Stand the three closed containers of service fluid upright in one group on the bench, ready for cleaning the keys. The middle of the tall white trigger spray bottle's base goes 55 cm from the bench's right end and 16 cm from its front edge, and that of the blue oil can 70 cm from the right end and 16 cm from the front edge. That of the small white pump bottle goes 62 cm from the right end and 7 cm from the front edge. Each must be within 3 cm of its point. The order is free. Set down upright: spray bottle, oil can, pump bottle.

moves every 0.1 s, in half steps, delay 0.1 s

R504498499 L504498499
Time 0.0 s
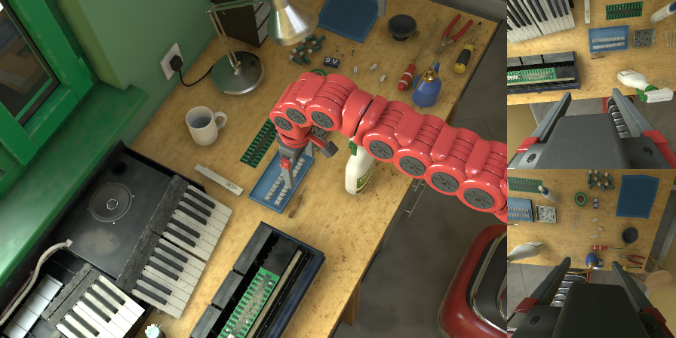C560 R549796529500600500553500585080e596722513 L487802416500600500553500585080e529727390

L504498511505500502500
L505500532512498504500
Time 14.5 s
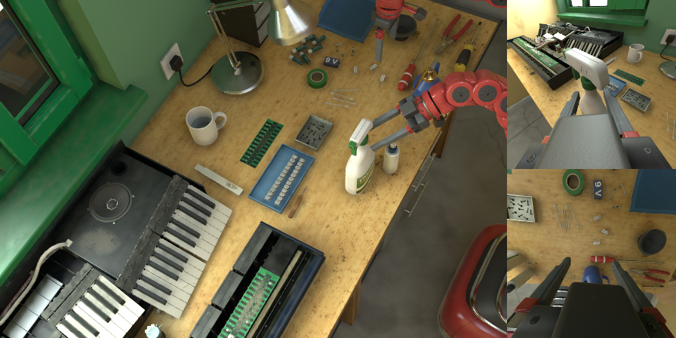C560 R549840529500600500553500585080e596766513 L527833451414546479476500597046e622828443

L457524486
L469516490500500500472
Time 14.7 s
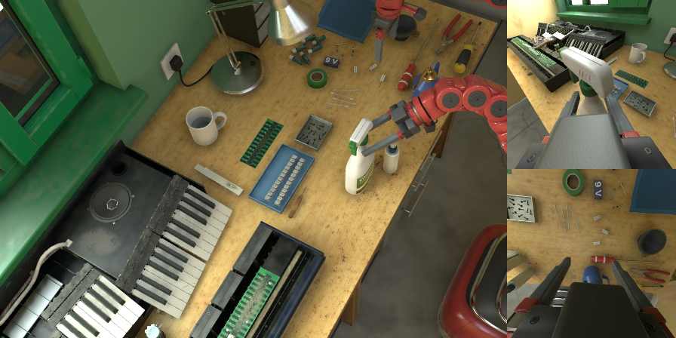C560 R549840529500600500553500585080e596766513 L522836450414547479476500597046e618830442

L483508495
hold
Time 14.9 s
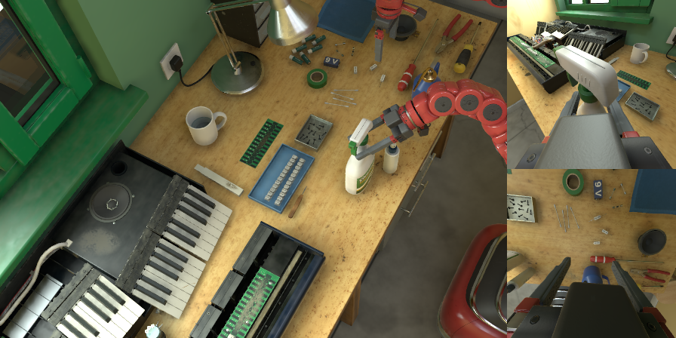C560 R549840529500600500553500585080e596766513 L519838449414547479476500597042e615830441

L499500498
hold
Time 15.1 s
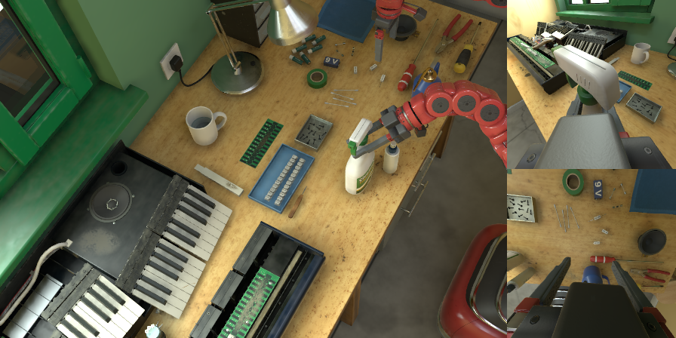C560 R549840529500600500553500585080e596766513 L518838449414546478476500597030e614831441

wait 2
L499494498
L501486497
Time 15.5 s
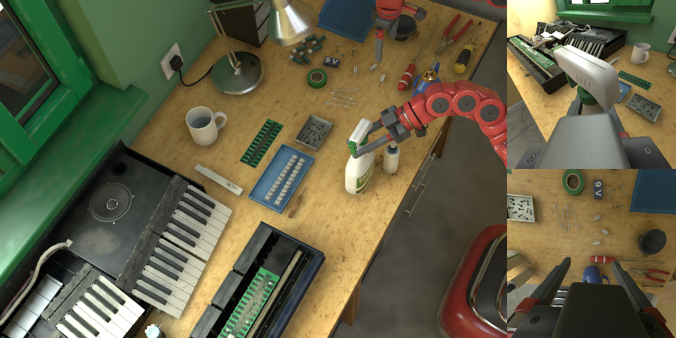C560 R549840529500600500553500585080e596766513 L518838449414546478476500597030e614831441

L501466497
L501450497
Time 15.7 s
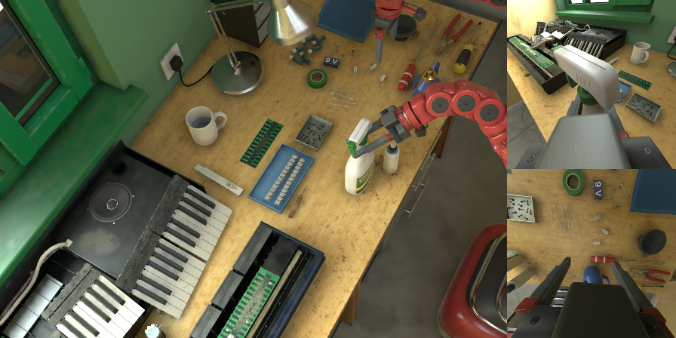C560 R549840529500600500553500585080e596766513 L518838449414547479476501597030e614830441

L503454497
L504468499
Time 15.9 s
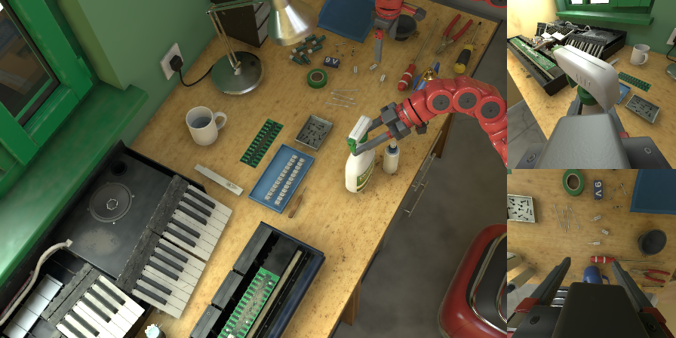C560 R549840529500600500553500585080e596766513 L518834449415547479476501597030e614828443

hold
hold
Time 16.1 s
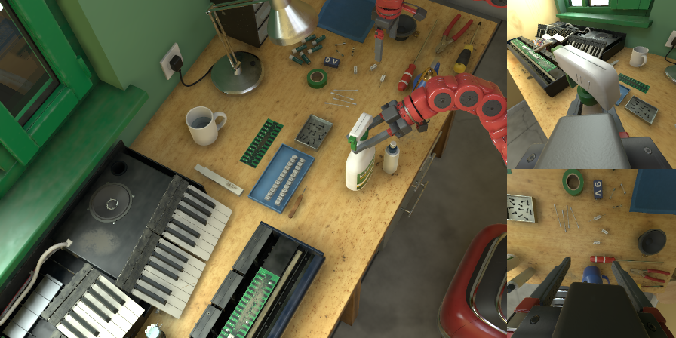C560 R549840529500600500553500585080e596766513 L518832449414547479476500597030e614827443

hold
L499488522503506501500
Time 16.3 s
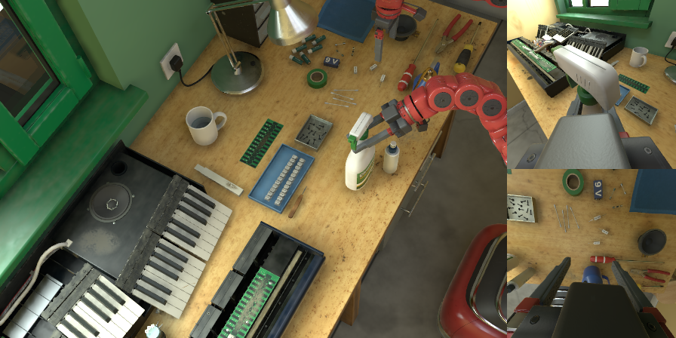C560 R549840529500600500553500585080e596766513 L518832449414547479476500597030e614827444

L500482547503512501500e502482516
L506480583503522501500e508476523
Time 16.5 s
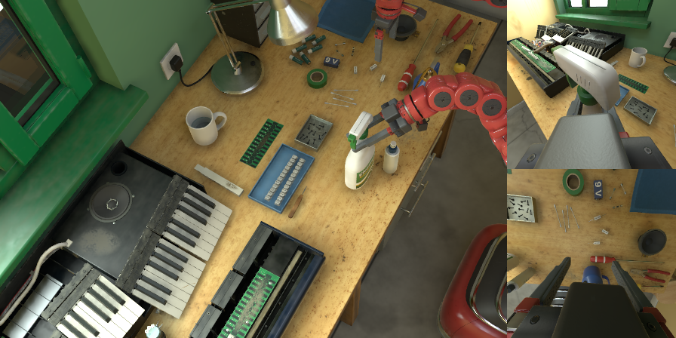C560 R549840529500600500553500585080e596766513 L518831450414547480477500597030e614827444

L519482606500530500500e517476524
L536490619500536500500e530480519
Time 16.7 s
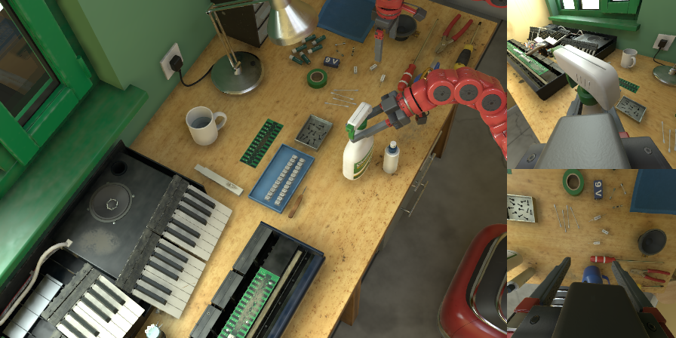C560 R549840529500600500553500585080e596766513 L518830458412546486484499599030e614825446

L550496618500538500500
L555506608500536500500
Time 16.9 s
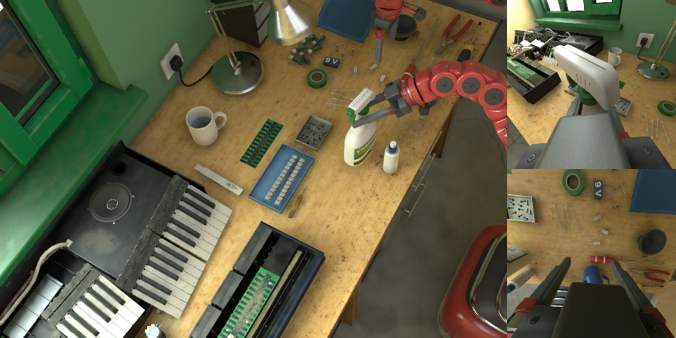C560 R549840529500600500553500585080e596766513 L521829469411546495494500600030e616823447

R501496497 L554516591500534500500
L539532562499524498500
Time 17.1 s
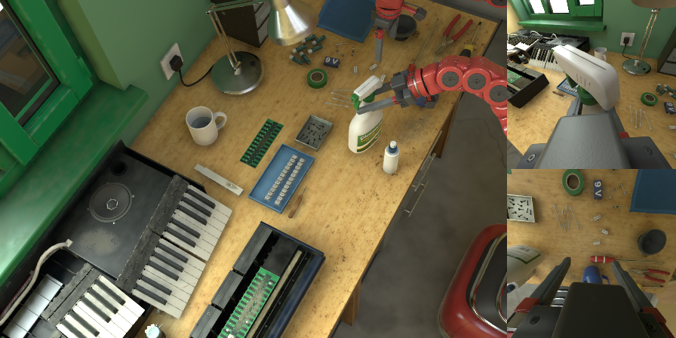C560 R549840529500600500553500585080e596766513 L525830478411546505505499600030e620822448

L525542534499516498500
L510540511
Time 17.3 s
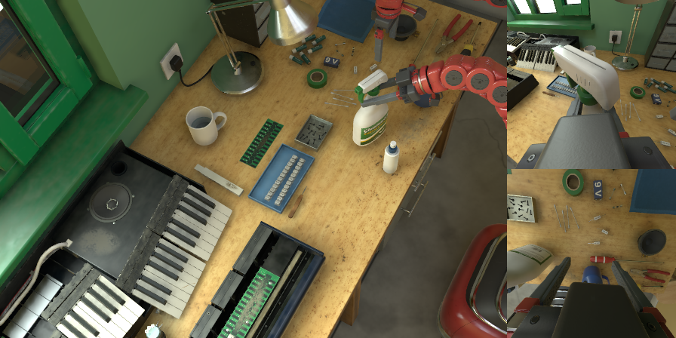C560 R549840529500600500553500585080e596766513 L529833484412546511512499599030e623823447

L506532498
L503514497
